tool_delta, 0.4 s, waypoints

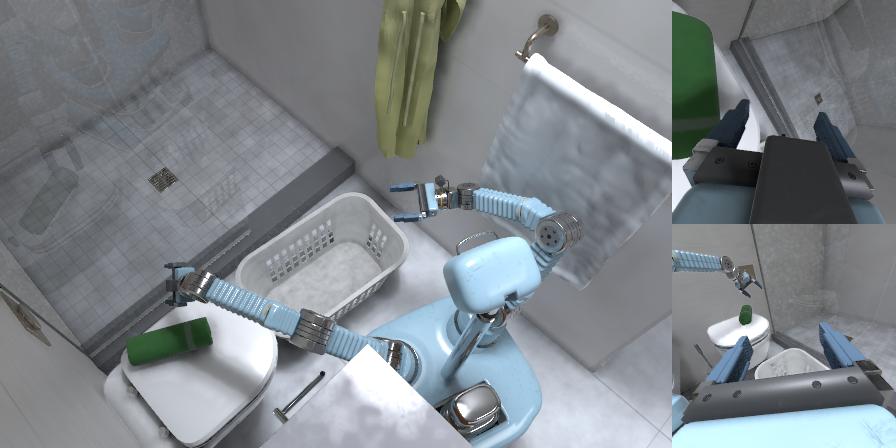R 191 1533 937, -99 7 -7, -7 -5 100, 94. L -478 1583 689, -60 72 34, -4 -45 89, 94. Camera 2301, 0 87 49, 100 0 0

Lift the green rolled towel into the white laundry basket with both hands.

R500500500500500500500 L523364508558486503500
